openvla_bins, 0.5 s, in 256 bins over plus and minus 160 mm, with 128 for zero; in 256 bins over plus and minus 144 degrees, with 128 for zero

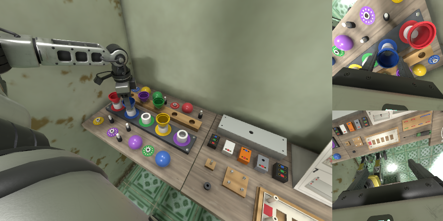R 378 114 32, 0 70 72, 84 39 -38, 110. L -165 -37 596, 0 70 71, -15 -71 69, 55. Base. Head 33 46. Camera 1314, 0 -70 -72

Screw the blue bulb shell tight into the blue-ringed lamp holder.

128 128 128 128 128 128 255 128 129 128 128 168 169 119 128 128 128 128 128
